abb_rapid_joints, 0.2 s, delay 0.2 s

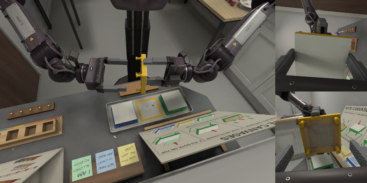R joints 52 63 -80 103 -9 48 54, 449 -60 1047, 0 100 -4, 100 0 -2, 110. L joints 61 58 -96 104 3 44 149, 442 19 1048, -1 -100 -1, 0 1 -100, 98. Torso joints 791. Base. Camera 772 -25 1415, -56 3 -83, 2 100 2
T_ROB_R: MoveAbsJ [51.5,62.8,-80.5,103.0,-9.3,48.5,53.6], vmax, fine, tool0;
T_ROB_R: g_MoveTo 110.0;
T_ROB_L: MoveAbsJ [61.3,58.5,-95.7,104.1,3.4,44.4,148.5], vmax, fine, tool0;
T_ROB_L: g_MoveTo 98.1;
Set_torso [791.0];
Set_base [0.0,0.0,0.0];

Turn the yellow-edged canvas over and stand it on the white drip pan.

T_ROB_R: MoveAbsJ [60.1,69.1,-82.6,107.3,-24.6,42.6,53.9], vmax, fine, tool0;
T_ROB_L: MoveAbsJ [70.7,59.9,-101.1,106.6,-8.6,36.6,148.2], vmax, fine, tool0;
T_ROB_L: g_MoveTo 90.0;
